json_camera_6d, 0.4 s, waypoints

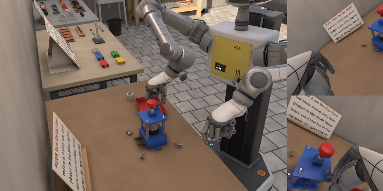R 55 38 1196, 5 86 51, -100 3 5, 0, tips 19 43 122, 20 57 123, 7 47 73, -11 44 65. L 247 143 943, 5 86 50, 93 -22 29, 42, tips 12 -11 130, 16 -91 132, 7 -47 80, -11 -43 71. Camera 785, -5 -86 -51
{"right": {"position": [0.055, 0.038, 1.196], "rotation": [-0.029, 0.511, -0.859, -0.998, 0.026, 0.049], "gripper": 0.000, "thumb": [0.019, 0.043, 0.122], "index": [0.020, 0.057, 0.123], "middle": [0.007, 0.047, 0.073], "ring": [-0.011, 0.044, 0.065]}, "left": {"position": [0.247, 0.143, 0.943], "rotation": [-0.365, -0.455, 0.813, 0.930, -0.222, 0.293], "gripper": 0.042, "thumb": [0.012, -0.011, 0.130], "index": [0.016, -0.091, 0.132], "middle": [0.007, -0.047, 0.080], "ring": [-0.011, -0.043, 0.071]}}

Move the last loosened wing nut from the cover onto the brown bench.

{"right": {"position": [0.054, 0.018, 1.183], "rotation": [0.010, 0.507, -0.862, -0.999, 0.048, 0.017], "gripper": 0.000, "thumb": [0.020, 0.061, 0.113], "index": [0.023, 0.038, 0.111], "middle": [0.007, 0.047, 0.069], "ring": [-0.011, 0.045, 0.061]}, "left": {"position": [0.247, 0.143, 0.943], "rotation": [-0.365, -0.454, 0.813, 0.930, -0.222, 0.293], "gripper": 0.042, "thumb": [0.012, -0.011, 0.130], "index": [0.016, -0.090, 0.132], "middle": [0.007, -0.047, 0.080], "ring": [-0.011, -0.043, 0.071]}}
